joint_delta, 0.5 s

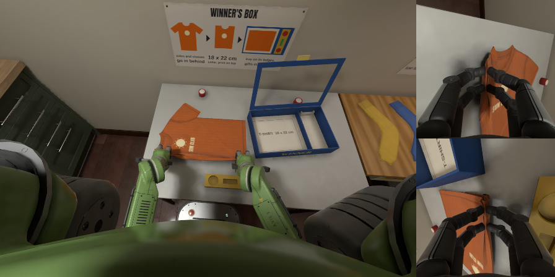R joints -27 -63 52 101 144 72 11, 355 -127 45, 54 0 -84, -84 0 -54, 0, tips 18 -8 145, 18 7 144, -18 8 144, -18 -8 145. L joints -2 -53 31 116 152 71 -18, 357 220 44, 54 11 -83, 84 -7 54, 1, tips 19 9 145, 18 -7 144, -18 -7 145, -18 8 145. Torso joints 755. Base. Camera 92 4 781, 44 3 -90, 7 -100 0

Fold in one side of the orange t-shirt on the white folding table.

R468486474511484475556500t500528481i500462472m500462471r500539471 L490482475507500453535499t500471481i500540470m500539470r500460471 B500500500
